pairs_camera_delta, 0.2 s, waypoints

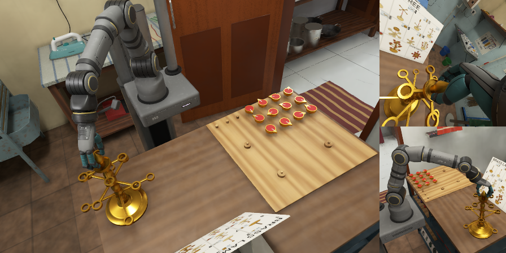R -261 93 727, 12 67 73, -14 74 -66, 32, tips 13 16 104, 18 61 105, 3 61 105. Base. Camera 830, -12 -69 -71

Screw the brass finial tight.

position x=+0 y=-2 z=-3 rotation rx=-5.8 ry=-25.3 rz=-27.1 grip=-1 thumb thumb_x=+0 thumb_y=+0 thumb_z=+0 index index_x=+0 index_y=+0 index_z=+0 middle middle_x=+0 middle_y=+0 middle_z=+0 | base forward=+0 left=+0 turn_left=+0.0
